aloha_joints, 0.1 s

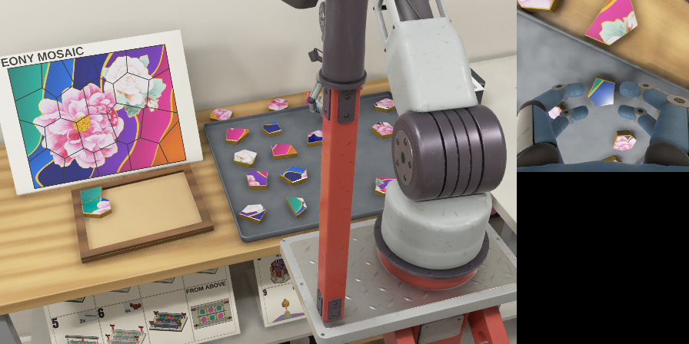R joints 7 55 91 0 34 59, 832 -70 27, 1 0 -100, 42 -91 0, 44, tips 19 -30 131, 18 30 131, -18 29 131, -18 -29 131. Torso joints 516. Base. Camera -400 414 903, 76 -17 -63, -25 -97 -4
[0.114, 0.957, 1.590, 0.000, 0.588, 1.022, 0.35, 0.019, -0.030, 0.131, 0.018, 0.030, 0.131, -0.018, 0.029, 0.131, -0.018, -0.029, 0.131, 0.516, 0.000, 0.000, 0.000]

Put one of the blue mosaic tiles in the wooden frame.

[0.114, 0.978, 1.589, 0.000, 0.570, 1.022, 0.31, 0.019, -0.029, 0.131, 0.018, 0.029, 0.131, -0.018, 0.028, 0.131, -0.018, -0.028, 0.131, 0.516, 0.000, 0.000, 0.000]
